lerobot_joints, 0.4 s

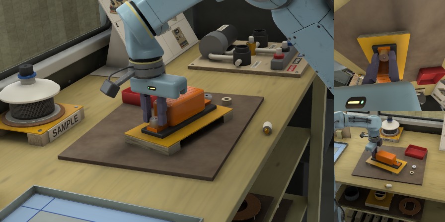R joints -27 33 -48 96 6 74 48, 563 -46 926, 1 0 -100, 99 -12 1, 23. Torso joints 395. Camera 96 807 1331, 42 -83 -38, -90 -43 -6
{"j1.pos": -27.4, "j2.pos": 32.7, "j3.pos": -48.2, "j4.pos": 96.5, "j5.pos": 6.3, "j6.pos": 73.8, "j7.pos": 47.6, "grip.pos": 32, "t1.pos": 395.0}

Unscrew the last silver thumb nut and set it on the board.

{"j1.pos": -26.6, "j2.pos": 32.3, "j3.pos": -46.6, "j4.pos": 96.2, "j5.pos": 5.4, "j6.pos": 73.5, "j7.pos": 43.4, "grip.pos": 52, "t1.pos": 394.7}
